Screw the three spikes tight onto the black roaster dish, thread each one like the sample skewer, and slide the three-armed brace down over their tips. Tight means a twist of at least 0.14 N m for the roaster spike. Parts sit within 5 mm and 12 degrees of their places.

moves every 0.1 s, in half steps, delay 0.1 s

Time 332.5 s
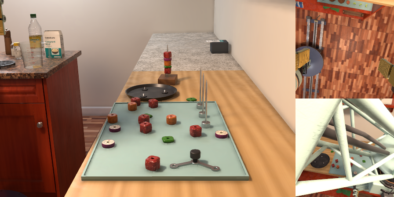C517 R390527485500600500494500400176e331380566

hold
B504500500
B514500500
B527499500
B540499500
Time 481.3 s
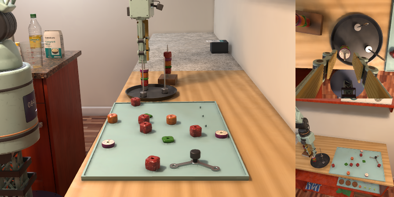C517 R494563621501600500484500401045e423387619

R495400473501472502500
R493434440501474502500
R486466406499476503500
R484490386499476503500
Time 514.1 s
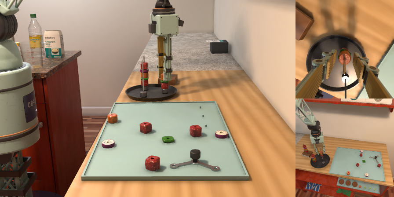C517 R515582607500600500529500404048e445402611

hold
R500474500500500500506
R500446500
R500416500
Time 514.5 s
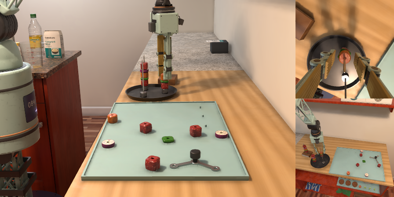C517 R515579607500600499529499404054e444401611

R500402500501502502500
R499394498501504502500
R497396490501504502500
R485424460501504502500
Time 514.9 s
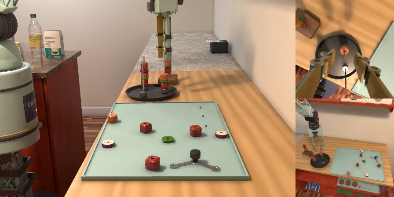C517 R515558606501600500528499404054e431392611

R475458427501504502500
R467490404501504502500
R466510398
R466522398498504501500
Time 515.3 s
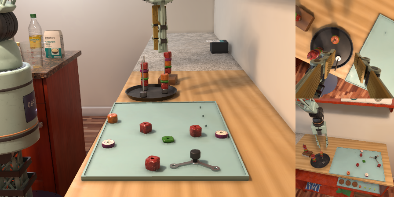C517 R509550591501600501525501403054e422387605

R464526399
R462528400496504502500
R464532399
R465534401496504502500
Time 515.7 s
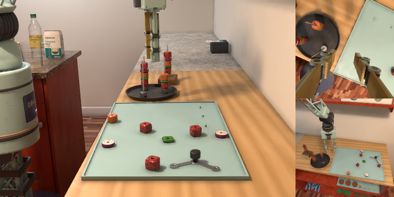C517 R502556570501600501523501403054e421387594

R465532401
R465530401496504500500
R465532401496504500500
R463532402496504502500
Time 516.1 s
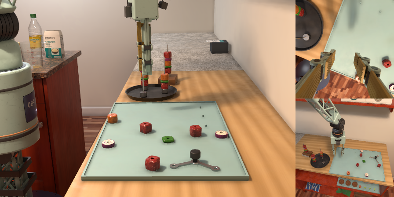C517 R494563550501600502521502402054e422390582

R464532399496504502500
R465532401
R465532401496504500500
R465532401
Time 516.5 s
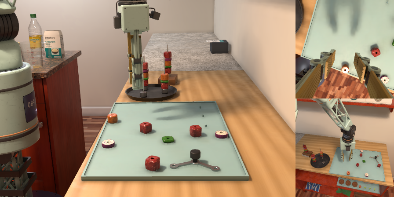C517 R487569529500600502519502402054e422394569

R464532399496504500500
R465534401
R465532401496504500500
R465532401
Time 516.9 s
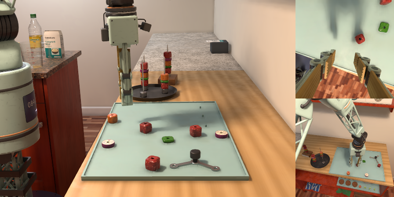C517 R480576508501600502516502401054e421399555

R464532399496504502500
R467534400
R467532404494504501500
R473526424
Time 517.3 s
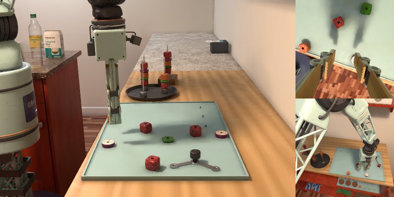C517 R472582488500600502514502401054e419406541

R481516444496502500500
R491510471
R497504490
hold
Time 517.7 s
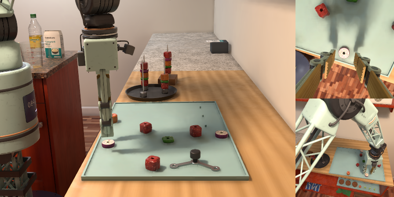C517 R469586478500600502513502401054e418410533

hold
R501514502
R500528504
R500540504
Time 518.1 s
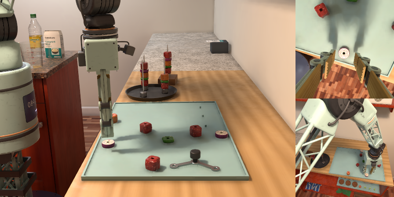C517 R469587478500600500513500401054e418410533

R499540503
R501536502
R500528500
R500516500
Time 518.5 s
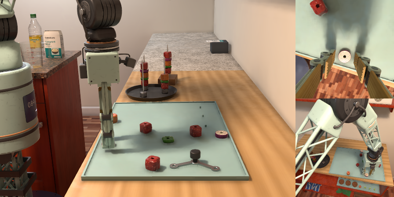C517 R469595479500600501513501401054e422415530

hold
hold
R500498500500500500480
R500500500
hold
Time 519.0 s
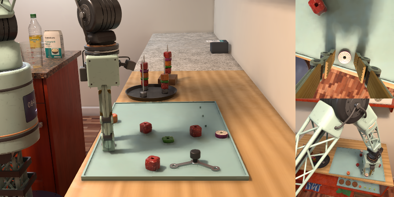C517 R469596479500600500513500401054e422416529

hold
hold
hold
hold
R500500500500500500497
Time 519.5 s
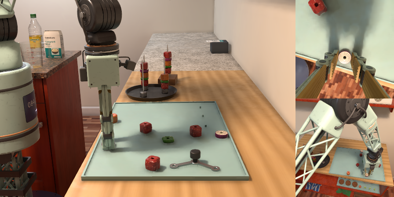C517 R469596479500600500513500401036e422416529

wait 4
R504476507
R509452520
R518440551
R530450581
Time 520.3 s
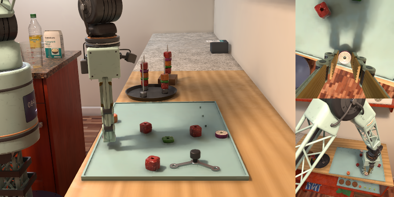C517 R470590482500600500513500401036e421413532

R536460601
R536464605
R536468605
R539470606503500501500
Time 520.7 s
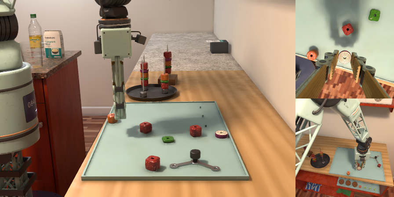C517 R477582502500600499513499401036e422404547

R541468605
R539470606
R536468605
R538470605
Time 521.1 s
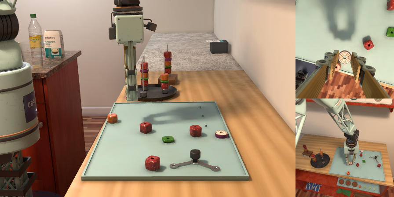C517 R485575524500600498512498401036e424398562

R539468606
R539470606
R538468605
R538468605
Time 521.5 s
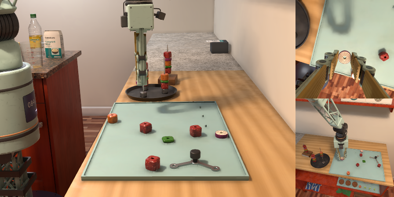C517 R493568546500600498512498401036e425393577

R539468606
R539470606
R537470607
R539470606
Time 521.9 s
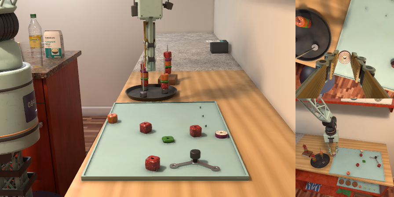C517 R501562568499600498512498401036e425390590

R539472606
R539474606
R540482608
R541490605
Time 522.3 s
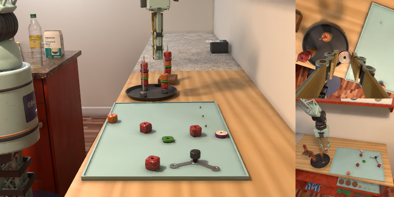C517 R508556590499600498512498401036e425389602

R533500587
R522504563
R513504532
hold
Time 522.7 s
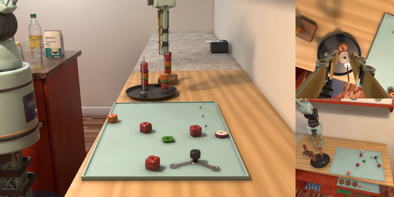C517 R514555606499600498512498401036e428390611

hold
hold
R500514500
R500530500
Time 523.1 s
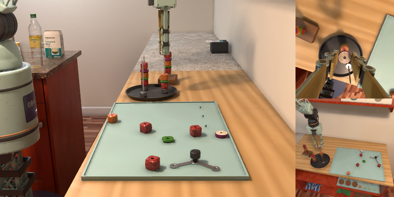C517 R515556607500600500513500401036e429390611

R501544502
R501550502
R500562500
R500572500
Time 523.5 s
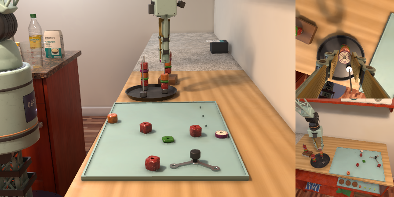C517 R515565607499600500513500401036e434394611

R500560500
R500538500499500498518
R500514500
hold
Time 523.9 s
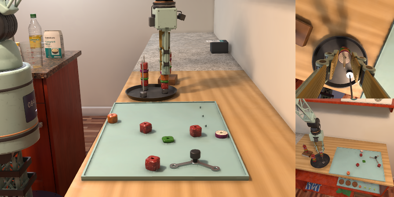C517 R515576607499600500513500401038e442399611

R500500500
hold
hold
R500472500500500500491
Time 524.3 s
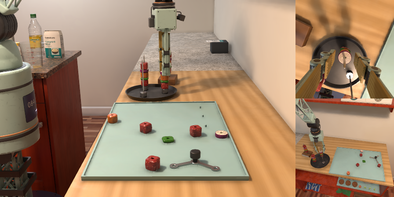C517 R515576607500600500513500401054e442399611

R500442500500498500500
R497410499500492500500
R501398497500488500500
R498390492501486502500
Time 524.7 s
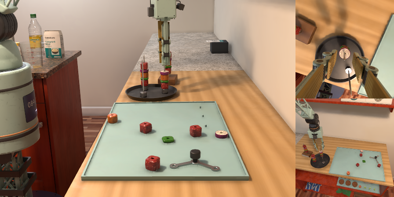C517 R515563607501600500516499401045e435394611

R496396480501484502500
R491432446501482502500
R484472411499482503500
R482510390500484504500
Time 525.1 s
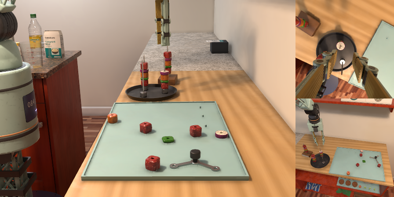C517 R513545599501600500528500404045e422386609

R479526389499486503500
R480538391498486501500
R479544393498486501500
R480548395498486501500
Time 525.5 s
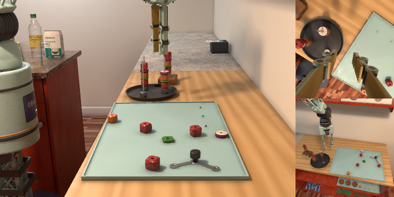C517 R509551576500600501538501408045e423388598

R481548397496486500500
R479548398496486500500
R479548398496486500500
R480550395496486500500
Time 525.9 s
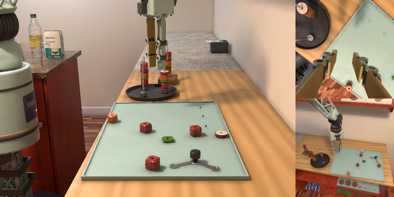C517 R505561555500600502548502412045e427392585

R481550397496486500500
R481548397496486500500
R480548395495486498500
R480548395495486498500
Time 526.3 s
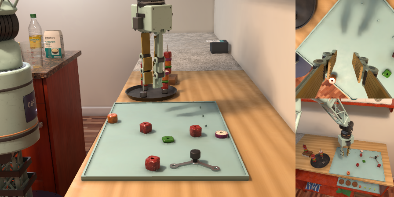C517 R501571533499600502556502417045e430399571

R479550398496486500500
R479550398497486499500
R483548400497486499500
R485538417495488498500
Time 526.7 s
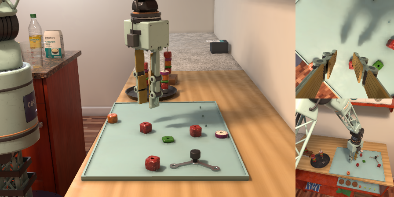C517 R497581512500600502565502424045e433406556

R490528439495492498500
R493514470
hold
R500502500
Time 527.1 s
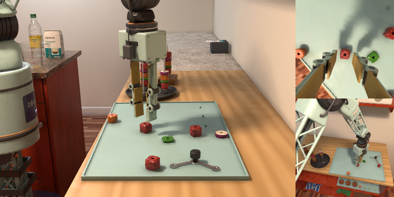C517 R495586501500600502568501427045e433412547

hold
hold
hold
R500520500500504500500
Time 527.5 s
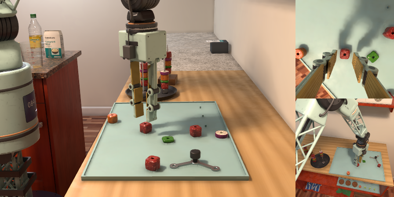C517 R495586502500600500568500427045e433412548

R500540500500506500500
R502550499
R500542500500502500500
R500524500
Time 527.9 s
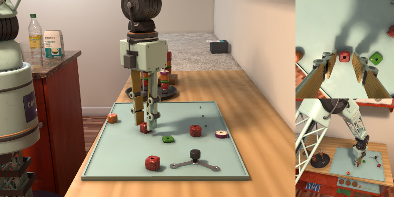C517 R495593502500600500566500425045e436415545

hold
hold
R500498500498500501481
hold
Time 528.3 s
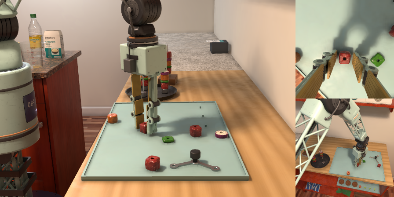C517 R495595502500600500566500425045e438417544

R501500502500500500500
hold
hold
hold
R501476506500506500497
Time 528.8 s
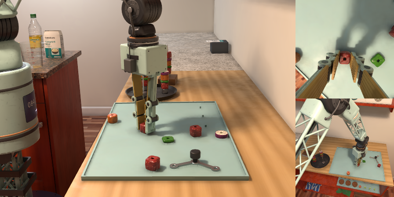C517 R495595502500600500566500425029e438417545

R502452517500510500500
R509438550500514500500
R516446580500518500500
R519452599500520500500
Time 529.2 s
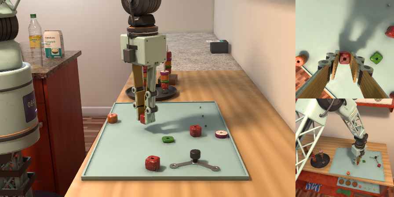C517 R496587506500600500561500421029e435411550

R519456603501520502500
R521460602503520501500
R522462604503520501500
R519460603503522501500
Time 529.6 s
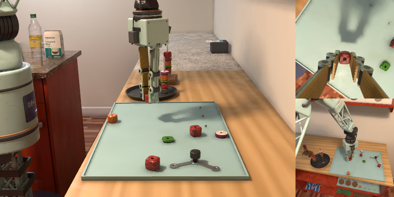C517 R500578527501600499548499413029e433403565

R518462606504522503500
R520460605504520503500
R519460603504520500500
R520462605504522500500
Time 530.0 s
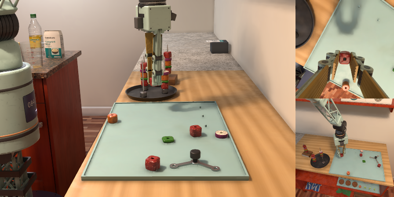C517 R504570549500600498534498406029e431397580

R520462605504522500500
R522462604504520500500
R520460605504520500500
R520464605504520500500
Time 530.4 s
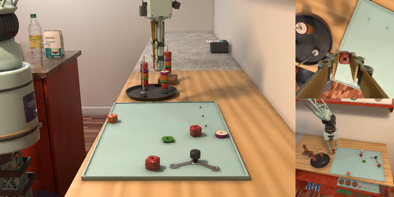C517 R508561571501600498519498402029e428392593

R523468606503520501500
R521478607504520503500
R521488607505520502500
R518496588504518500500
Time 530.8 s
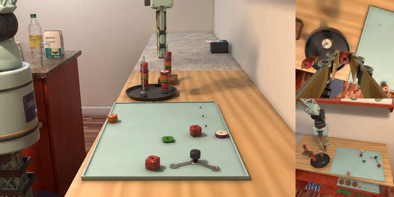C517 R512555593500600498504498400029e427389605

R513502563504514500500
R508504532
R503504510504502500500
hold
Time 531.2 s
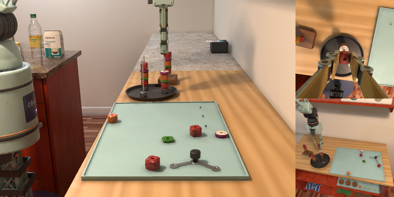C517 R515554607499600498494498400029e428390612

hold
hold
hold
R500514500
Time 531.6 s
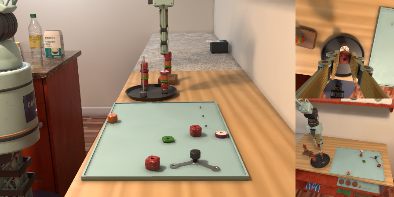C517 R515554607500600500494500400029e428390611

R500528500
R501540502
R501542502
R500552500
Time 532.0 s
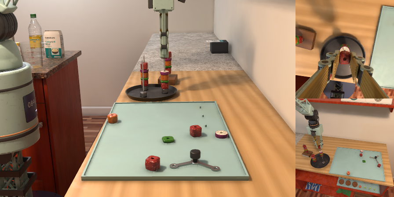C517 R515559607499600500494500400029e431392611

R500560500
R500550500
R500532500499500498517
hold
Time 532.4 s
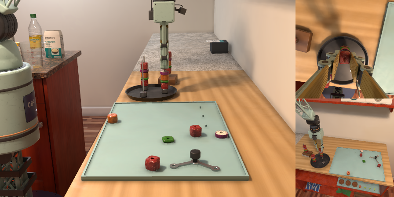C517 R515571607499600500494500400029e438397611

R500504500
hold
hold
hold
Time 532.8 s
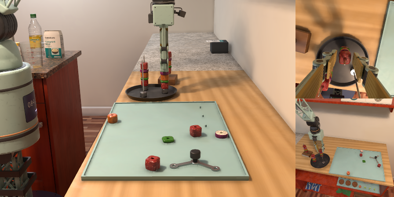C517 R515573607500600500494500400046e439397611

hold
R500472500
R500442500500498500500
R500408500500496500500
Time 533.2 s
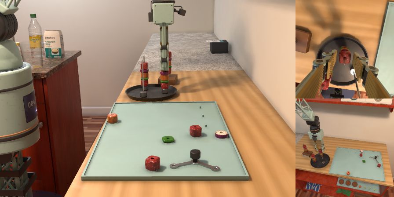C517 R515569607500600500494500400046e438397611

R502400495501494502500
R503412471501490502500
R508438443501488502500
R514484416501490502500
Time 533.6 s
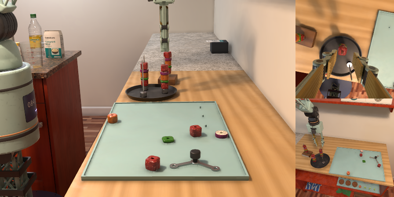C517 R515550603501600500500500400046e426389610

R518518398501492502500
R516540390498492501500
R517542391498492501500
R515538392497492499500
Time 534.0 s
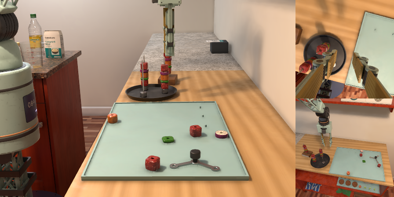C517 R519553582500600501506501400046e430392600

R517540389497492499500
R516540390496492497500
R517540391496492497500
R515540392495492498500
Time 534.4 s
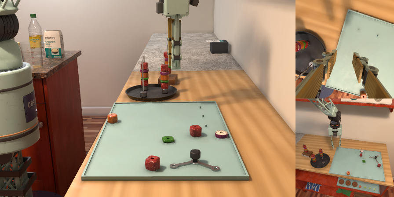C517 R522561560500600502512502401046e437399587

R517540391495492498500
R517542391496492500500
R516540390496492497500
R517542391496492497500
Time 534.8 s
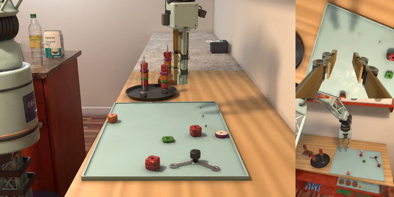C517 R526569537499600502518502402046e443407574

R517540391496492497500
R518540390496492497500
R516540390496492497500
R517540391495492498500
